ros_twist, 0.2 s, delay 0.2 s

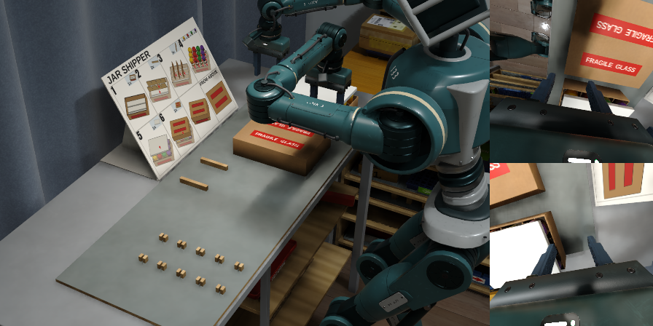R 569 -203 120, 1 -1 -100, 100 -3 1, 60. L 335 -84 134, 0 -1 -100, 100 -2 0, 60. Base. Camera -278 1465 1120, 40 -72 -58, -88 -48 0

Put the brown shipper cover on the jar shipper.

right_twist: {linear: {x: -0.180, y: 0.103, z: -0.015}, angular: {x: 0.00, y: -0.01, z: 0.04}}
right_gripper: {position: 0.060}
left_twist: {linear: {x: 0.108, y: 0.205, z: -0.009}, angular: {x: 0.00, y: -0.04, z: 0.05}}
left_gripper: {position: 0.060}
cmd_vel: {linear: {x: 0.000, y: 0.000}, angular: {z: 0.00}}
